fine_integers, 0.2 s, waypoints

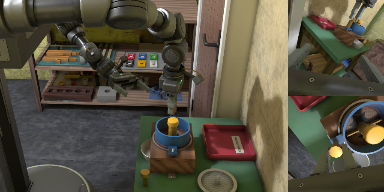R 580 -84 136, 0 0 -100, -25 -97 0, 27. L 444 145 61, 67 -74 -9, -71 -67 22, 110. Camera 525 -1077 793, -3 85 -52, 100 4 0
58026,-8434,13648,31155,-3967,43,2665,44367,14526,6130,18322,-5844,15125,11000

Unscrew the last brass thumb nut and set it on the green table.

58146,-8412,13825,31126,4231,42,0,44379,14540,6100,18321,-5841,15125,11000
